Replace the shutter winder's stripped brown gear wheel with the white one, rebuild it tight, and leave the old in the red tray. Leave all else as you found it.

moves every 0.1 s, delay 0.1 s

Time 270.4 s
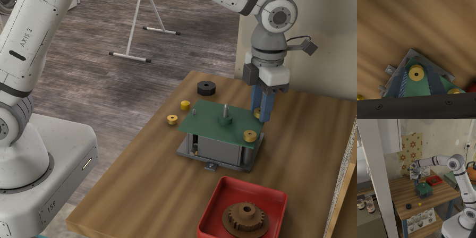C534 R545621430500600500530500405034e458530427

R500499500500459500500
R500500500500445500500
R499500500500442500500
R500500500500442500500
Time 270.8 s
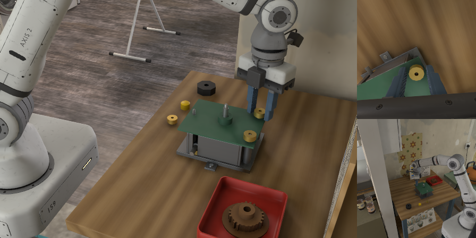C534 R545621430500600500579500438034e458530427

R500500500500442500500
R500500500500442500500
R500500500500441500500
R500499500500441501500
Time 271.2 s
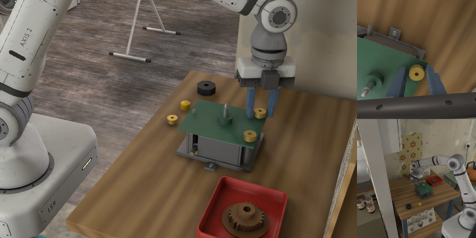C534 R545621430500600500599500517034e458530427

R500500500500442501500
R500500500500442500500
R499500500501442500500
R499499500500442500500
